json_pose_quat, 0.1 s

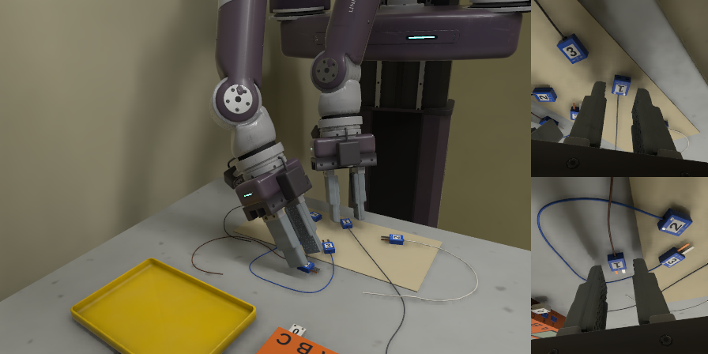R 483 -22 28, 10 46 -88, -98 21 0, 29. L 357 4 28, 28 18 -94, -52 85 1, 29. Camera 924 159 356, -81 -43 -41, -44 89 -6
{"right": {"position": [0.483, -0.022, 0.028], "rotation": [0.190, -0.611, 0.753, 0.153], "gripper": 0.029}, "left": {"position": [0.357, 0.004, 0.028], "rotation": [0.161, -0.267, 0.949, 0.049], "gripper": 0.029}}

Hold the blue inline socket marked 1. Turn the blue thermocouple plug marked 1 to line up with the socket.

{}
